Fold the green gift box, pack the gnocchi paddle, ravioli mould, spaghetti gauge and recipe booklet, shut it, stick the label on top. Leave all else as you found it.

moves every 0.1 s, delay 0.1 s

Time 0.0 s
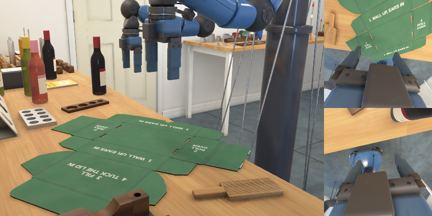C518 R474563579500600500450500587094e547521606 L503541450500600500450500587094e569505490

hold
B502499503
B506495511
B511491522
B517487533
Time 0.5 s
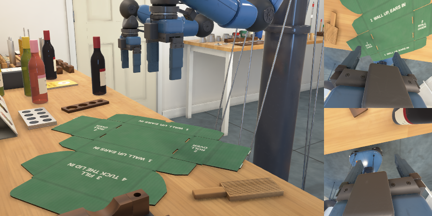C518 R472563576500600500448500586094e545521605 L505540448500600500448500586094e569505489

B523483543
B527480551
B531478557
B533477561
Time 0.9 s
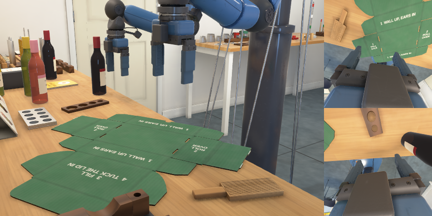C518 R459563559500600500437500577094e530521599 L510540436500600500437500577094e568505487

B534477563
B534477565
B533477563
B531477560
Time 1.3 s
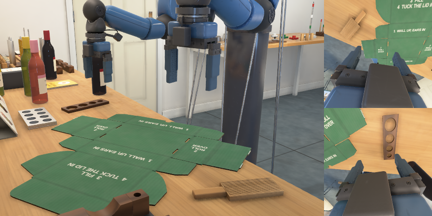C518 R447563531500600500423500563094e508521585 L520540421500600500423500563094e567505482

B529479554
B525482548
B520486539
B515489529
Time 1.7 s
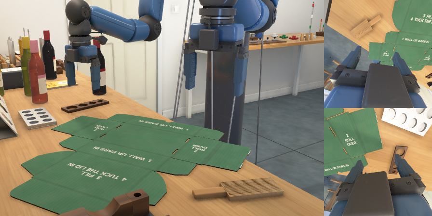C518 R440564507500600500413500550094e492521569 L531541411500600500413500550094e567505478

B510493518
B504497508
hold
hold
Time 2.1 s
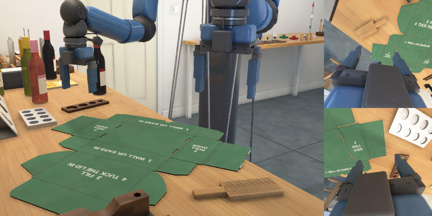C518 R439564500500600500411500546094e486521563 L534541408500600500411500546094e568505477

hold
L500500500
hold
hold
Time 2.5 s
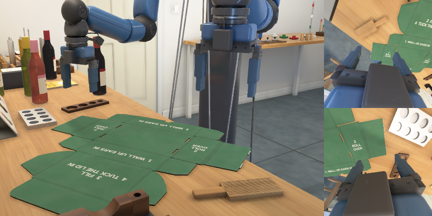C518 R440563501500600500411500546094e487521563 L535540408500600500411500546094e568505477

hold
hold
hold
R510499502500493500460 L493503506499507502476
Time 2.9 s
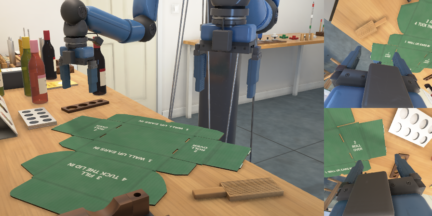C518 R439563500500600500411500546094e486521563 L534541408500600500411500546094e568505477

R520499503500485500460 L485507512499514504500
R524500504500483500460 L483508514499517505500
R524500504500483500500 L484507514498517505500
R524499504500483500460 L484507514498516505500
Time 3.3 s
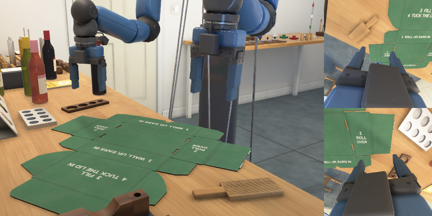C518 R448563502500600500404500526076e490522566 L528544413494600499423496563070e568508481

R524499503500484500460 L483507514498516505500
R524500503500483499460 L483507514499516505500
R523500504500483499460 L483507513499516505500
R523499504500484500460 L483508514498517505500
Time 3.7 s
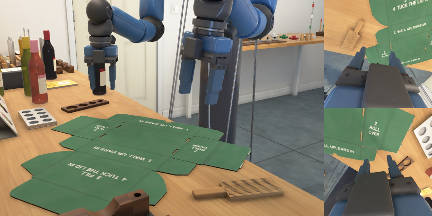C518 R458563503500600500400500500045e494522572 L521547419486599499441493581070e568510486

R523500503500484500463 L484507514498516505500
R523500503500483500500 L484507514499516505500
R523499504500483500500 L483507515499516505500
R523499503500483499500 L483507514498516504500
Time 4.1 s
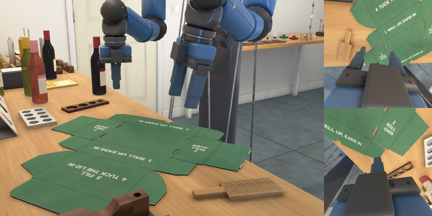C518 R469563505499600500403499474000e496522577 L513550425479598501464491593070e568512489

R524500503500483499500 L484507514498517504500
R523500503500484500500 L484507515499517505500
R523499504500484500500 L484507515499516505500
R524499504500483500500 L484507514498516505500
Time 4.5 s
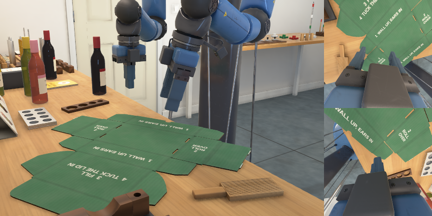C518 R479563506499600500413500450000e496522581 L506554432473596505490492599070e568513492

R524499503500483499500 L483507514498516505500
R523500503500483499500 L484507515499516505500
R523500504500483500500 L484507515499516505500
R523499504500484500500 L484507515499516505500
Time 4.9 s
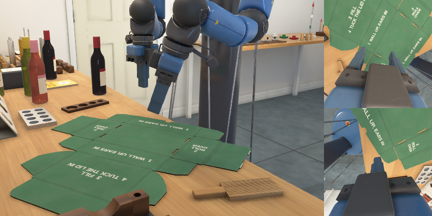C518 R490563507500600500429500429000e495521585 L499557439468594510516495599070e567514494

R523499503500484499500 L484507514498516505500
R523499503500483499500 L484507514498516505500
R522500503500484500500 L485506514499515504500
R514500502500491500500 L491503509499509503500
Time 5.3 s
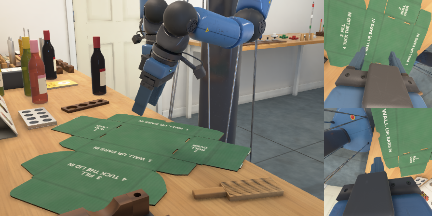C518 R500562509500600500450500413000e494521587 L491560445464592517540499592070e565514495

hold
L501500500500501500500
hold
hold
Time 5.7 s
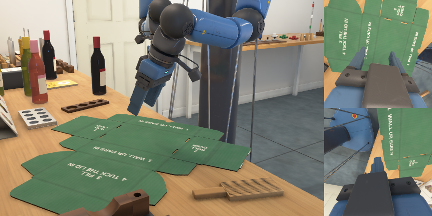C518 R503562509500600500454500411000e493521587 L490561447464591518546500589070e565513495

hold
R500516500 L499515500
R501533500 L499532500
R501539501 L500538501
R500539500 L500538500
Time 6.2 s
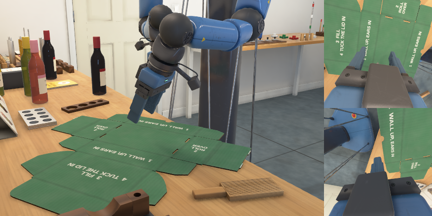C518 R503570509500600500454500411000e493521588 L490568447464591518546500589070e564513495

R500535500 L500535500
R500529500 L500530500
R500521500 L500523500
R500514500 L500516500
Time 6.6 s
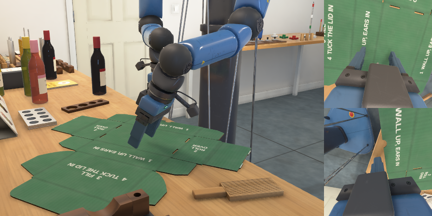C518 R503586509500600500454500411000e493521588 L490584447464591519546500589070e563512494

R500509500 L500512500
R500506500 L501511501
L501512501500500500500
hold
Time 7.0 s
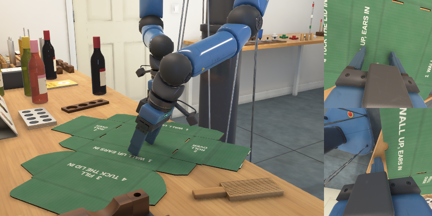C518 R503590509499600499454499411000e493521588 L490587446463591518546500589070e562511492

hold
hold
hold
R496502494
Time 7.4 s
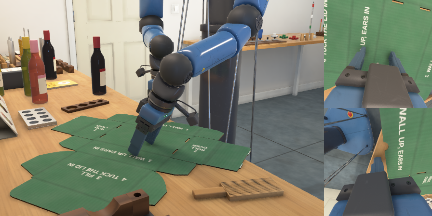C518 R503590509500600499454499411000e493521588 L490587446463591519546500589070e562511492

R493501490
R492501487
R493501488
R495498490
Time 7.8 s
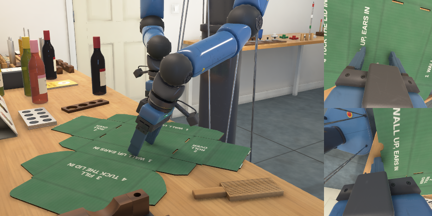C518 R501590507500600500454500411000e493521585 L490587446463591519546500589070e562511492

R496494492
R496490492
R496488491
R496489490
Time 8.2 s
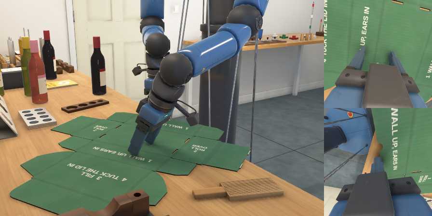C518 R500587506500600501454501411000e494521584 L490587446463591518545500589070e562511492

R495490490
R495490489
R495491489
R499498496
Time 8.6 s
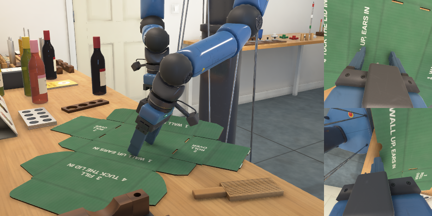C518 R500583505501600502454502411000e494521583 L489587446463591518545500589070e562511492

R503506504
R504515506
R502520505
R499514498
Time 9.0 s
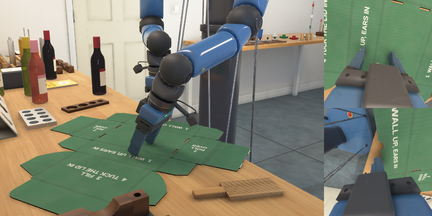C518 R501587507500600500454500411000e493521586 L489587446463591519545500589070e562511492

R496505492
R495500491
R496498492
R496494492
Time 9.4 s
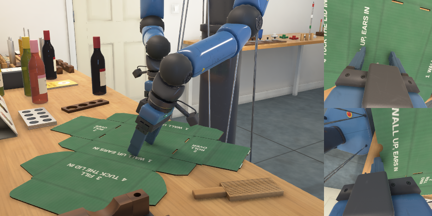C518 R501590506500600501454501411000e494521584 L489587446463591519545500589070e562511492

R496491491
R495488490
R494484488
R493482485
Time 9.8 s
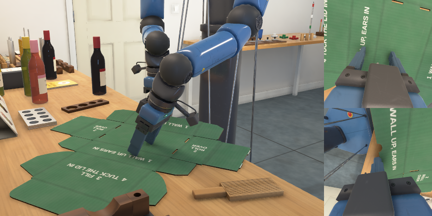C518 R500585505500600501455501411000e494521584 L489587446463591518545500589070e562511492

R492481482
R489482478
R487484474
R485492470
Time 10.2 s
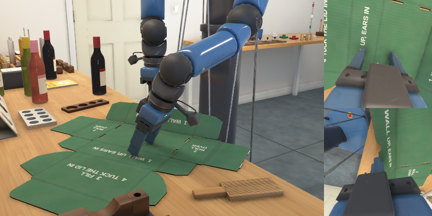C518 R497577500501600501455501411000e494522579 L489587446463591518545501589070e561511492

R484501468
R485505471
R487504475
R489508479500500500500
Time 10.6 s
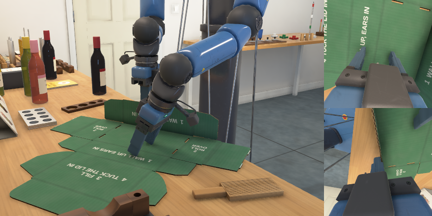C518 R492576488500600500454500411000e494522569 L489587446463591519545500589070e562511492

R491512482
R492514484
R493514487
R496510492
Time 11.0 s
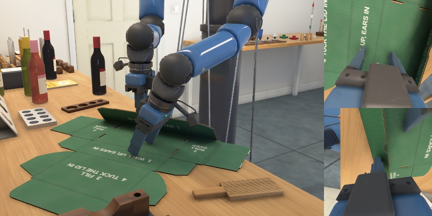C518 R488580481500600500454500411000e494521561 L489587446463591519545500589070e562511492

R499504498
R502497505
R506492514500500500530
R511491527
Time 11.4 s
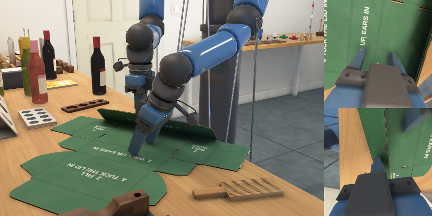C518 R489579482500600499454499411000e494521561 L489587446463591519545500589070e562511492

R514493538501500500539
R510496543
R503500544501500500540
R492503543501500500540
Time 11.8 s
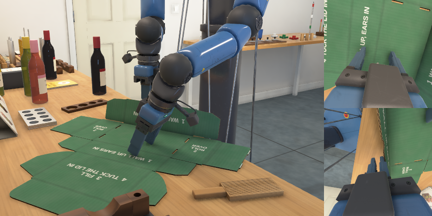C518 R493576499499600499454499411020e495522576 L489587446463591519545500589070e562511492

R481504540500500499534
R471504534
R465504527501500500500
R464504522
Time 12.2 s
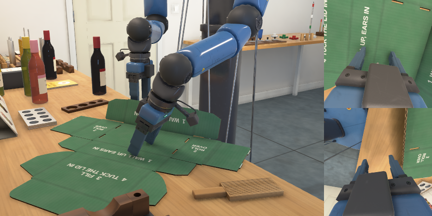C518 R484577517501600499454500411062e498520594 L489587446463591519545500589070e562511492

R467503518
R480501509
R493501502
hold
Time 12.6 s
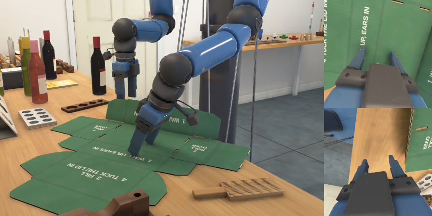C518 R473578524500600499454500411062e504518597 L489587446463591519545500589070e562511492

hold
hold
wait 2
R498501496
hold
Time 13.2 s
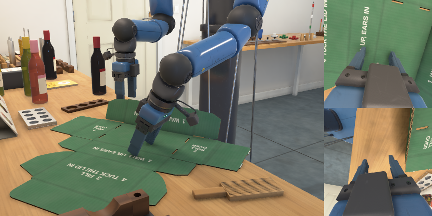C518 R473578524500600500454500411062e504518597 L489587446463591519545500589070e562511492

R498501497
R499501498
hold
hold
R492500494
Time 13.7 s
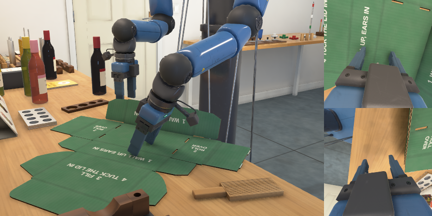C518 R473578523500600500454500411062e504519596 L489587446463591519545500589070e562511492

R482500488500499500500
R479501483
R483501480
R488500478
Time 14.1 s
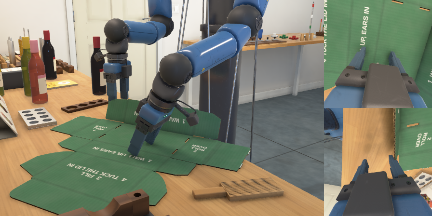C518 R466578518500600500455500411062e503520590 L489587446463591519545500589070e562511492

R493501477
R498501475
R502501474
R508501475
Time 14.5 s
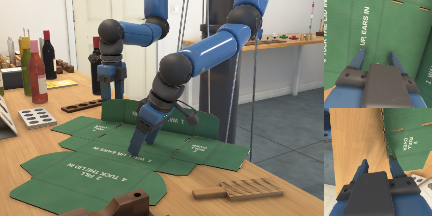C518 R464578508500600499455499411062e498522581 L489587446463591518545500589070e562511492

R515502479
R518503485
R518504491502499499464
R518505495502499499500
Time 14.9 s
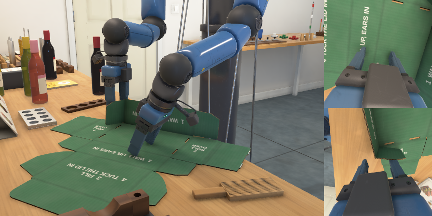C518 R469577500499600498455498411062e495522576 L489587446463591519545500589070e562511492

R518506497
R517505496
R513501492
R510501491
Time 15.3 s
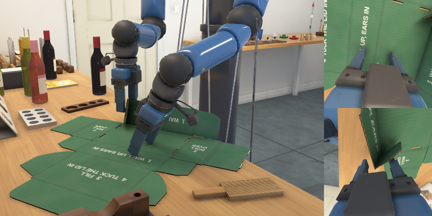C518 R477578498500600500455500411062e495522576 L489587446463591519545500589070e562511492

R509501493
R506500495
R502502495500500500490
R500504496500500500489
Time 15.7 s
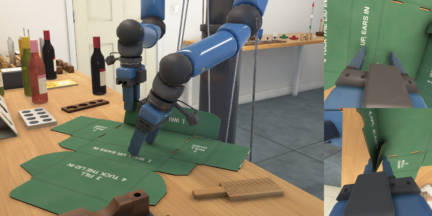C518 R480577497500600500455500411024e495522574 L489587446463591518545500589070e562511492

hold
hold
R500505496500500500514
hold
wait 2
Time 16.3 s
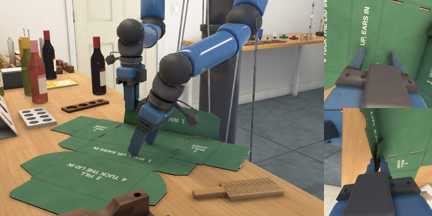C518 R480577497499600500455500411017e495522574 L489587446463591518545500589070e562511492

hold
R499504497
R499499497
R499483497499501500497
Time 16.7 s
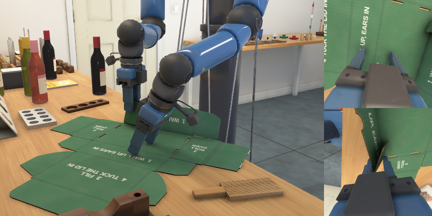C518 R480578496500600500455500410031e495522574 L489587446463591519545500589070e562511492

R496469497500503500493
R488475494500508499494
R481488490500514499475
R479497489501517500500
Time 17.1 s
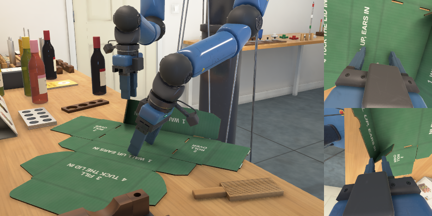C518 R477567495500600499447500415024e494522572 L489587446463591519545500589070e562511492

R478502489501518500500
R478503489500518500500
R478502489500518500500
R478502489500518500500
